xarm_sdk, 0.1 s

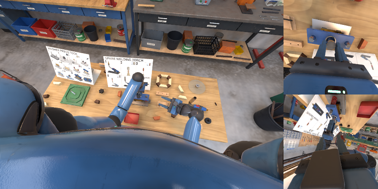R 382 -84 256, 44 75 -50, -87 22 -43, 39. L 471 99 138, 0 0 -100, 0 100 0, 31. Base. Camera 91 10 923, 43 7 -90, 17 -99 0
right.set_servo_cartesian([381.8, -84.1, 256.3, -139.2, 48.4, -71.2])
right.set_gripper_position(353)
left.set_servo_cartesian([471.4, 98.7, 137.8, 179.8, 0.0, -180.0])
left.set_gripper_position(279)
base.move(0.0, 0.0, 0.0)

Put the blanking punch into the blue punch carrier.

right.set_servo_cartesian([381.6, -84.1, 256.3, -139.1, 48.4, -71.1])
left.set_servo_cartesian([471.5, 98.7, 133.6, 179.8, 0.1, -179.9])
left.set_gripper_position(0)
base.move(0.0, -0.2, 0.0)
